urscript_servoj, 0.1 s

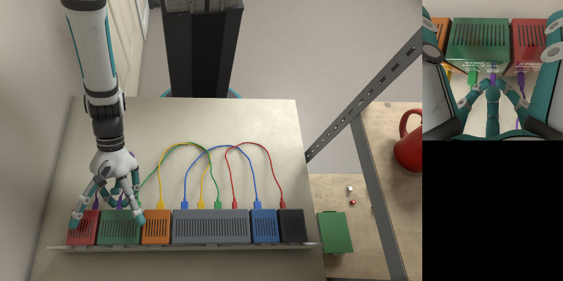R joints 41 65 102 -42 -33 157, 583 -329 67, 68 -10 -72, -67 -49 -56, 90, tips 0 -124 123, 112 -36 129, 7 11 146, 13 -17 93, -11 -3 145. Torso joints 897. Base. Camera 768 -174 756, -41 13 -90, 19 98 6
servoj([0.7128, 1.1430, 1.7769, -0.7350, -0.5832, 2.7385])
rq_move(110)
set_thumb([0.000, -0.124, 0.123])
set_index([0.112, -0.036, 0.129])
set_middle([0.007, 0.011, 0.146])
set_ring([0.013, -0.017, 0.093])
set_little([-0.011, -0.003, 0.145])
set_torso([0.897])
set_base([0.000, 0.000, 0.0000])

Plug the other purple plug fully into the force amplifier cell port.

servoj([0.7175, 1.1445, 1.7840, -0.7292, -0.5955, 2.7254])
rq_move(135)
set_thumb([0.000, -0.124, 0.122])
set_middle([-0.001, 0.000, 0.137])
set_little([0.001, 0.002, 0.138])
set_base([0.000, 0.000, 0.0004])
